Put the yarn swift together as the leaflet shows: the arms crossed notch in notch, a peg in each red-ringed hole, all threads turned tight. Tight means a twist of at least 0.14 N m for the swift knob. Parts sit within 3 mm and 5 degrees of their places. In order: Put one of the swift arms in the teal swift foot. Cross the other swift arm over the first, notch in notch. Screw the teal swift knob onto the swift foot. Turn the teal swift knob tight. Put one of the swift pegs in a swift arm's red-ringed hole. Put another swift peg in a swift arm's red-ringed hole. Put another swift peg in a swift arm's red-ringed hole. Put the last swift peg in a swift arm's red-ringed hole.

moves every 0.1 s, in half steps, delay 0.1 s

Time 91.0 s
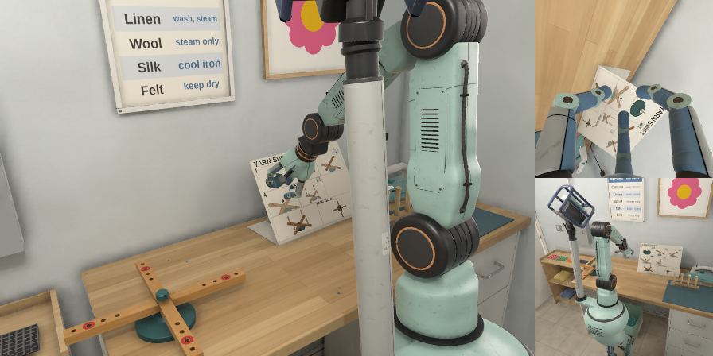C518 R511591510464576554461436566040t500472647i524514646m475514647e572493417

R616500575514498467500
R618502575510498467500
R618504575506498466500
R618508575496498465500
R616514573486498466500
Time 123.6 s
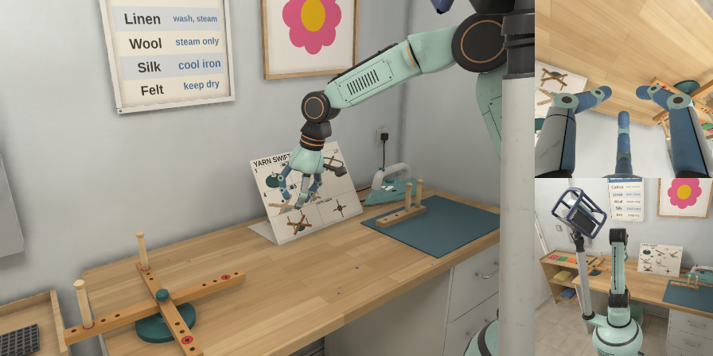C518 R518591485475596514416485448040t500472646i524514646m475514646e600500429

R595500578527528523500
R598500574528530520500
R598502570523530513500
R600502571515530508500
R604500571508530503500
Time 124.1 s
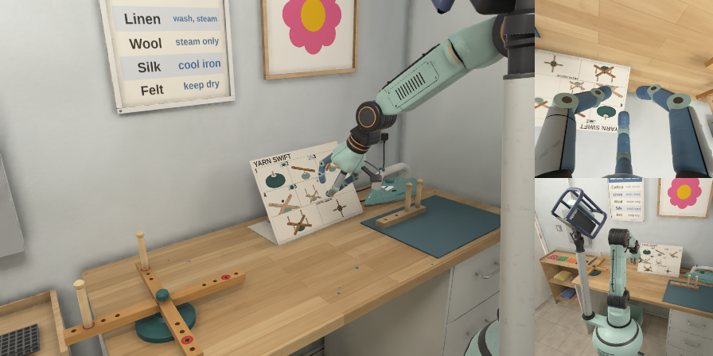C518 R544591507464583542409478466040t500472646i524514646m475514646e614495422

R606500569504532499500
R607500567502532496500
R605500565500532498500
R607500567500534498500
R606502569502532498500
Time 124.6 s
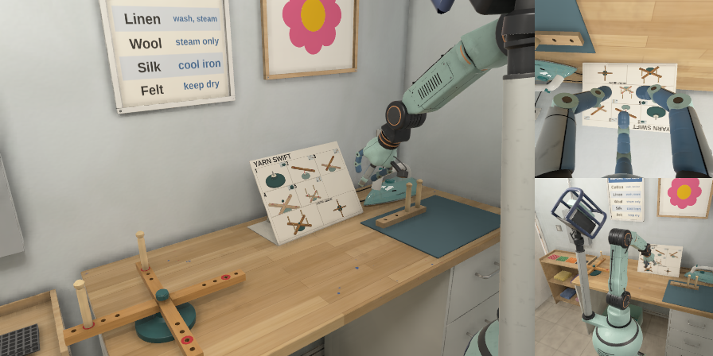C518 R573591525477581554403478492040t500472646i524514646m475514646e616495423

R602506573498530498500
R599510577490530497500
R597516582482530498500
R592524586476528497500
R586532591472526499500
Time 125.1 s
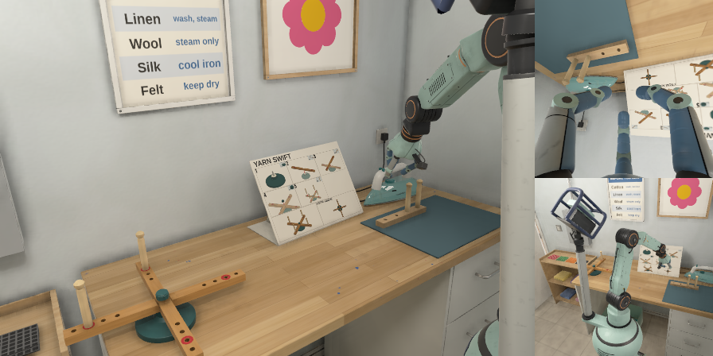C518 R601593545493585552404479520040t500472646i524514646m475514646e616499436

R581536593470524500500
R576536590473522503500
R568538585477518503500
R551538575486514502500
R531536562494510501500
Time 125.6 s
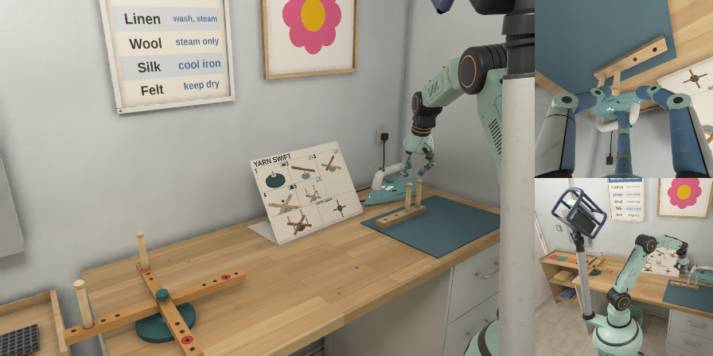C518 R623603568500596529411486544040t500472646i524514646m475514646e621516467

R509528545
R496522530
R494512515502500500500
hold
hold
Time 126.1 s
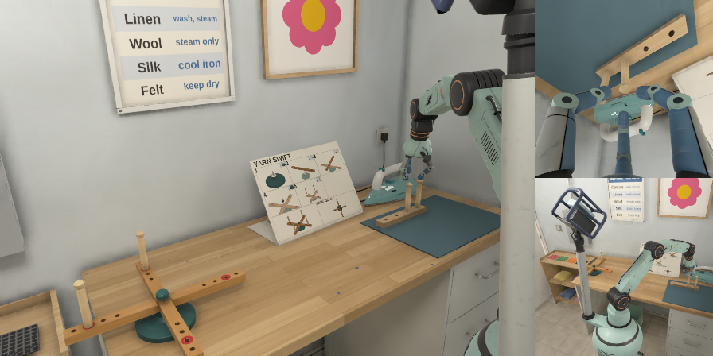C518 R626610579500597526414487549040t500472646i524514646m475514646e623528479

hold
R499518506
R498536514
R496546514
R497544508t500504500i497498500m503498500
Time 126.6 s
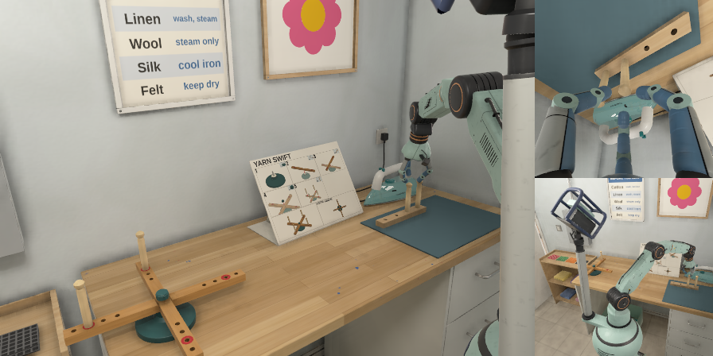C518 R626614580500597526414487549040t500472646i524514646m475514646e623530480

R500536502
R500532500t500504500i497498500m503498500
R500518500t500501500i499499500m501500500
R500506500t500506498i492495497m507496497
Rt500502499i497498499m503499499
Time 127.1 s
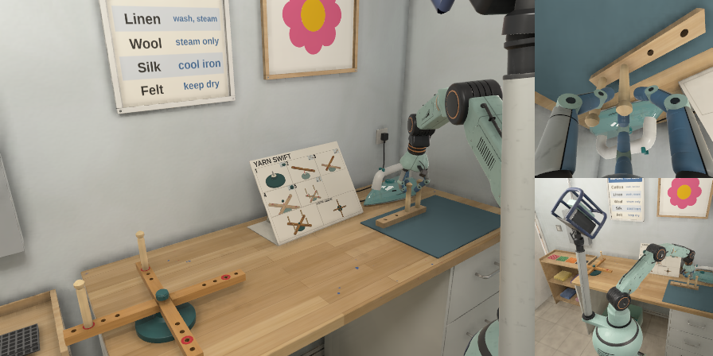C518 R626623582500597526414487549032t500476646i521512646m478512646e623534483

Rt500507498i492495497m508495497
Rt500502502i499500502m500500502
Ri500500502m500500502
Rt500502501i500500502m500500502
Rt500505500i497498501m503499501
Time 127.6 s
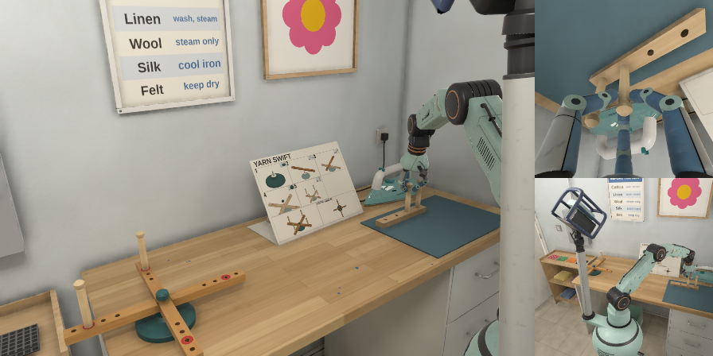C518 R626623582500597526414487548021t500482647i515509646m483510646e623534483

Rt500505500i496498500m504498500
Rt500505500i496497500m504498500
Rt500501499i497498499m502499499
Rt500507496i490494494m509494495
Rt500513493i483490489m517490490
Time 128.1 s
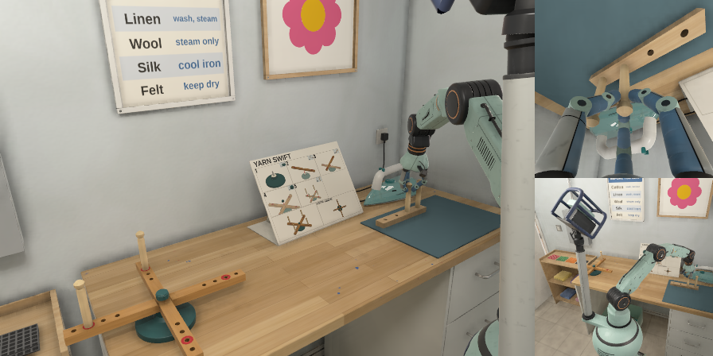C518 R626623582500597526414487548015t500486647i514508647m485509647e623534483

Rt500516491i480488486m520489487
Ri481489488m519490489
Rt500515492i481489488
Rm518489489
hold
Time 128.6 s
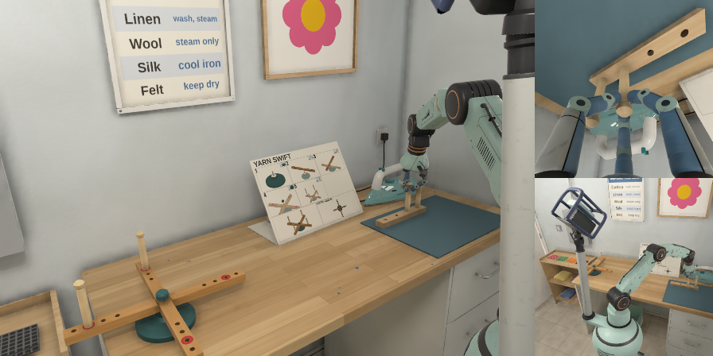C518 R626623582500597526414487549012t500487646i512507646m487508646e623534483

R500498500
R500488500
R500476500
R500470500
R500470500
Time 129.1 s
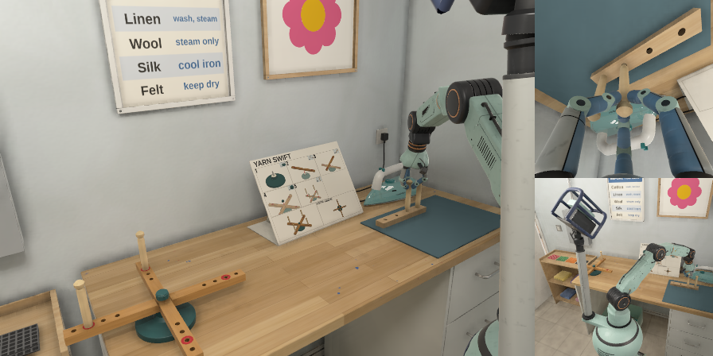C518 R626620581500597526414487548012t500487646i512507646m487508646e623533482

R500468500
R500466500
R500478500
R500492500
hold
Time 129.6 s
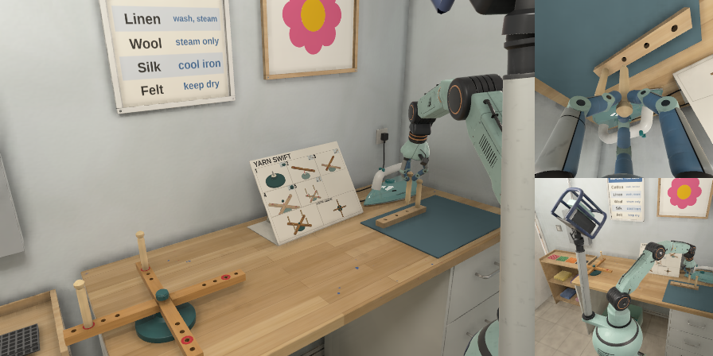C518 R626612581500597526414487548012t500487646i512507646m487508646e623531481

hold
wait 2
R508490483
R515478463
R507466442502496500500
R489462424504492499500
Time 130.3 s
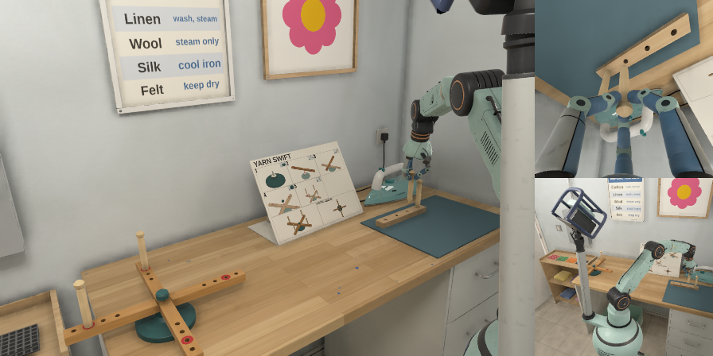C518 R627610578500596526413487548012t500487646i512507646m487508646e623527478

R456464412510488497500
R424468410519486496500
R406472410525482497500
R402474409528480499500
R404478412528478501500
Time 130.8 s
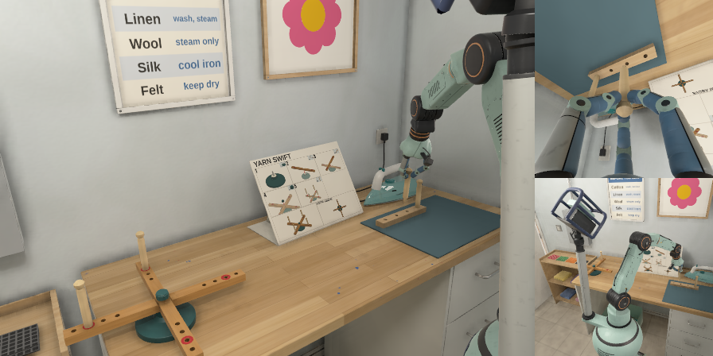C518 R613601556499592540408483536012t500487646i512507646m487508646e617506452

R402482413528476505500
R397486417523476507500
R397488421517474508500
R394492425509472507500
R392496426503472506500
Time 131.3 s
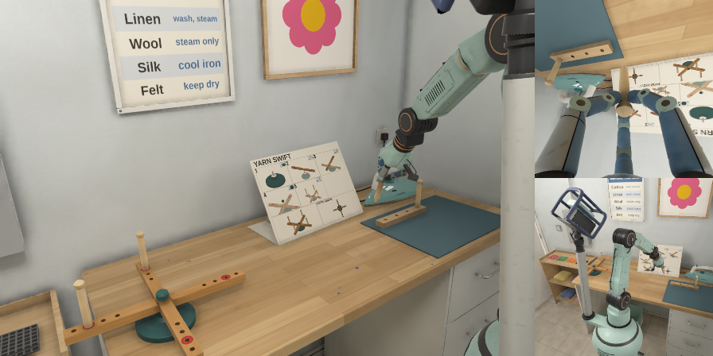C518 R585596534484579559404474509012t500487646i512507646m487508646e615496428

R390498430497472506500
R386500430496470503500
R384502429496470503500
R384502429498470504500
R384500429498468504500
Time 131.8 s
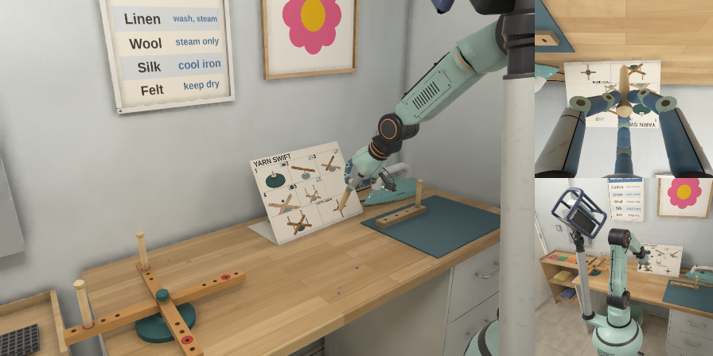C518 R555595514466578553406470484012t500487646i512507646m487508646e615495422

R382500427498468504500
R382502427498468504500
R382502429498470504500
R384500429500470502500
R384500427500470502500
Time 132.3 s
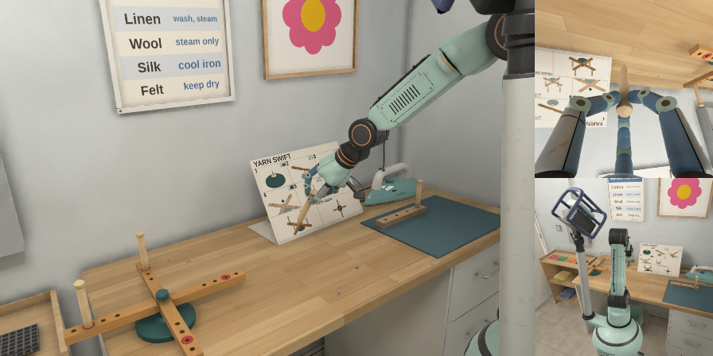C518 R525595495451577541415467459012t500487646i512507646m487508646e609496424

R386502424500470504500
R389502418500470504500
R394502412500472502500
R401502407498472498500
R407504404493474489500
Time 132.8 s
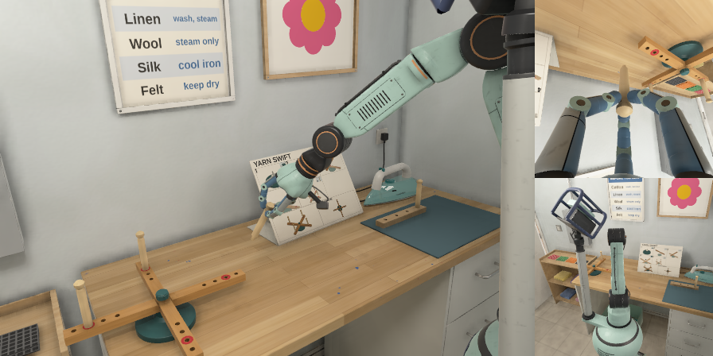C518 R495595474440576527429466438012t500487646i512507646m487508646e598500426

R412504399490474481500
R417504391491474473500
R423504386490474467500
R431506387492478465500
R437506386494480467500
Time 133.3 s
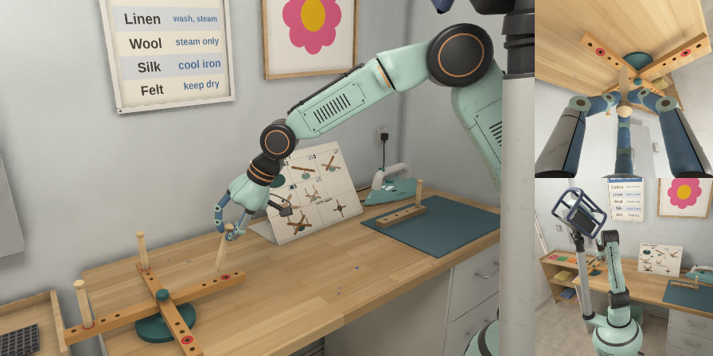C518 R472596446453588508440475424012t500487646i512507646m487508646e580507424

R440506384496482469500
R445506392499484476500
R453514408500488484500
R463522425501492492500
R479530455500496498500
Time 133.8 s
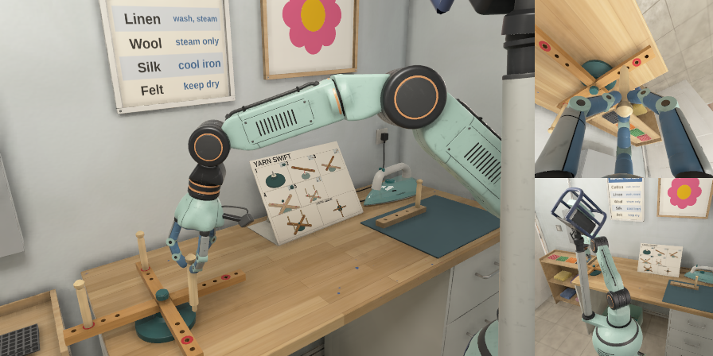C518 R457599416477597500447488416012t500487646i512507646m487508646e558522414

R492532481
R498520498i482488488
hold
hold
hold
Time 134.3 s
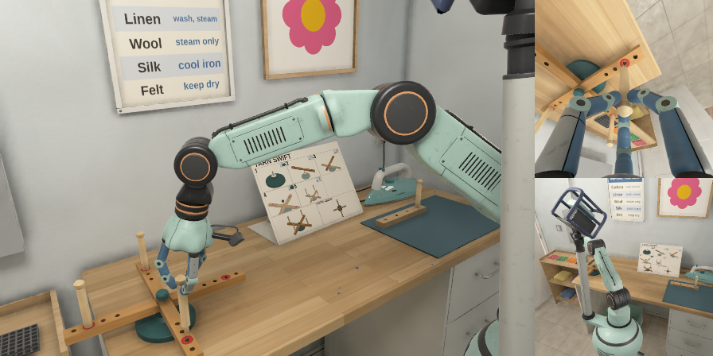C518 R454604410478597500448488415012t500487646i512507646m487508646e554527412

R498510498500500498500
R498518498
R498518498
R500514500
R500510500
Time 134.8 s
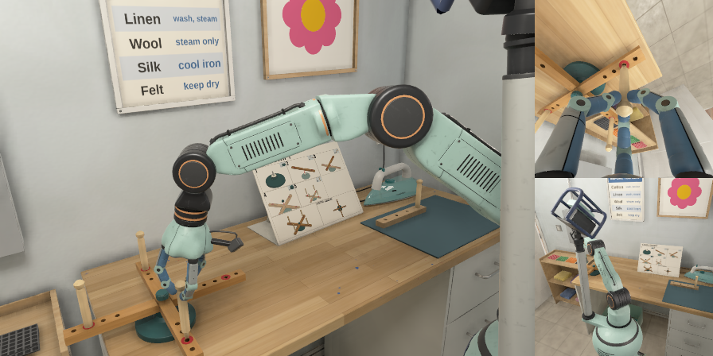C518 R454608409479598500448489415012t500487646i512507646m487508646e553528412

R500510500
R500510500
R500510500
Rm517488489
R500502500
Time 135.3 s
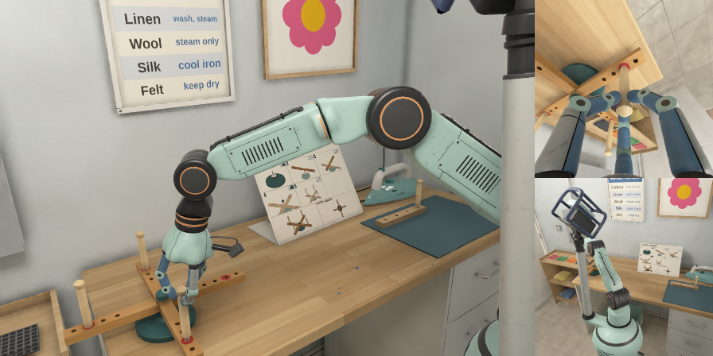C518 R454610409478598500448489415012t500487646i512507646m487508646e552528412

hold
hold
R500506500
R500512500t501513493i484490490m514490491
R500514500t501510495i487492493m511492493
R500512500t500508496i490494495m509494495
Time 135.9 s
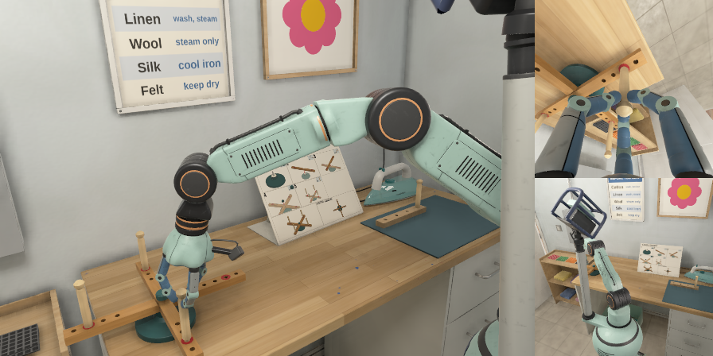C518 R454612409479598500448489415012t500487646i512507646m487507646e552529412

R500508500t500503499i497498499m503498499
Rt500499500i501500500m499500500
Rt500497500i502501500m498501500
Rt500496499i504502499m496502499
Rt500489500i509506500m491506500
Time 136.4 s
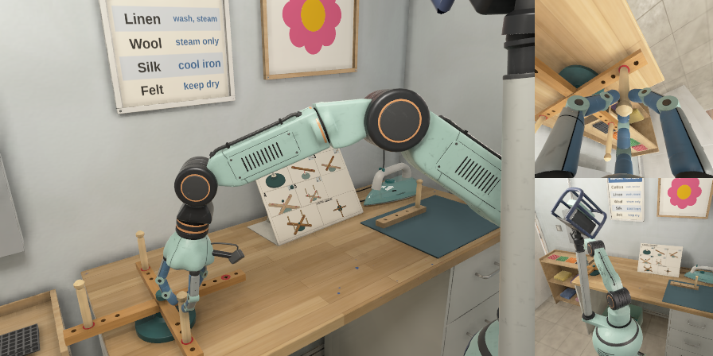C518 R454613409478598500448489415017t500484646i514508647m485508646e551529412

Rm493505500
Rt500494501m495503501
Ri502501500
hold
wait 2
R500480502t500498500i502501500m499501500
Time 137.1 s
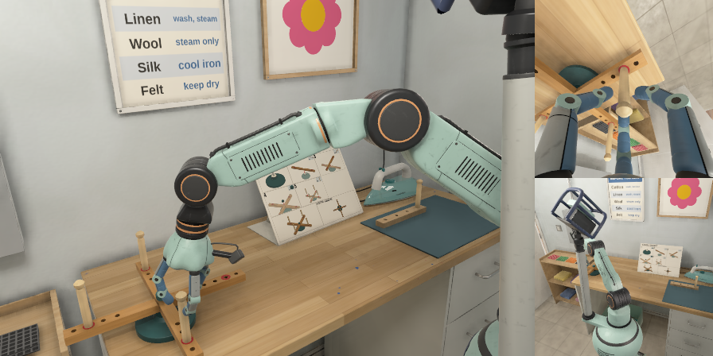C518 R454613409478598500448489415036t500474647i523513647m477513647e551529412

R501458506
R509442525500502502500
R516438548499506506500
R526450582498510514500
R533470607499514522500
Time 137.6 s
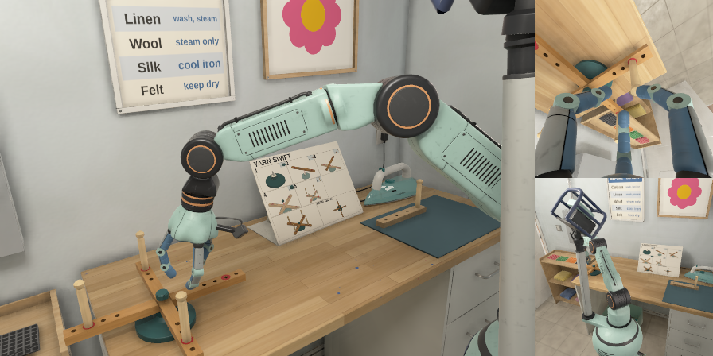C518 R456601417475597501446487417039t500472647i524514647m476514647e556524414

R538480617500518530500
R542484622504520537500
R544486620505520539500
R546486618507520539500
R550486617510522535500
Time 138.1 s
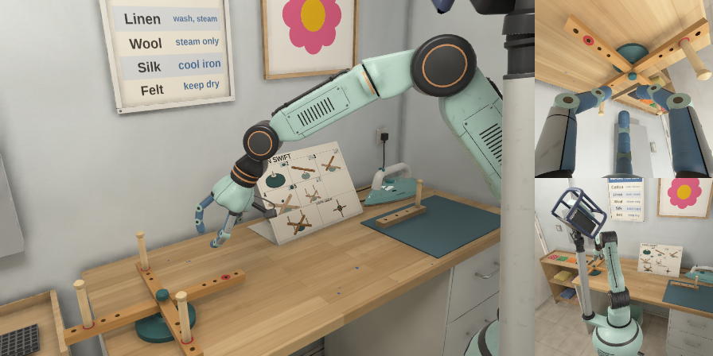C518 R467596450447584509440470426039t500472647i525514647m476514647e576510425

R557488612511524528500
R566490607508524517500
R574490604505524509500
R580492601502526502500
R585494595500526500500
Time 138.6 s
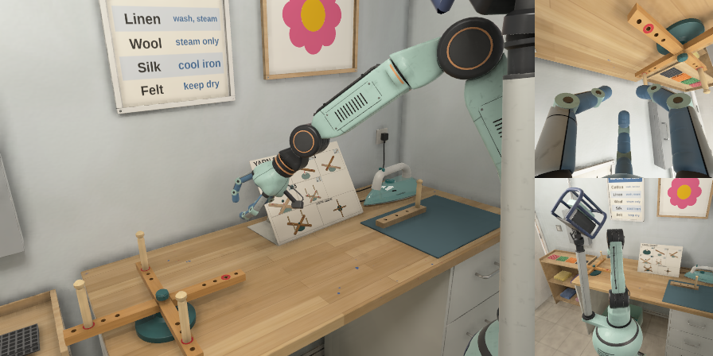C518 R484592479436572528431463438039t500472647i525514647m476514647e590503429

R594496588500526498500
R601498581499526496500
R606500575498528498500
R608500572498528498500
R608500570499528496500
